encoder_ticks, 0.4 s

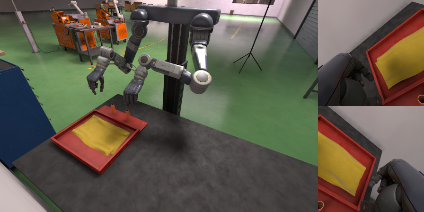R joints 60 28 -62 113 19 -81 13, 497 -240 184, 11 0 -99, 99 1 11, 17, tips 15 24 124, 15 70 126, 6 44 74, -10 40 66, -22 39 59. L joints 19 61 -86 101 20 -89 76, 496 6 183, 10 0 -99, -99 0 -10, 18, tips 15 -24 124, 15 -70 125, 7 -44 74, -10 -40 66, -21 -39 60. Torso joints 650. Base. Camera 995 451 654, -71 -38 -59, -49 87 3
2733,2365,1338,3332,2259,1127,2201,17,15,24,124,15,70,126,6,44,74,-10,40,66,-22,39,59,2265,2737,1070,3200,2270,1035,2909,18,15,-24,124,15,-70,125,7,-44,74,-10,-40,66,-21,-39,60,650,0,0,2048

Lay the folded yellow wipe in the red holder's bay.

2742,2365,1340,3357,2267,1099,2200,17,15,25,124,15,69,126,6,43,74,-10,40,66,-21,39,59,2263,2742,1076,3224,2277,1009,2914,18,15,-24,124,15,-70,125,7,-44,73,-10,-41,66,-21,-39,60,650,0,0,2048
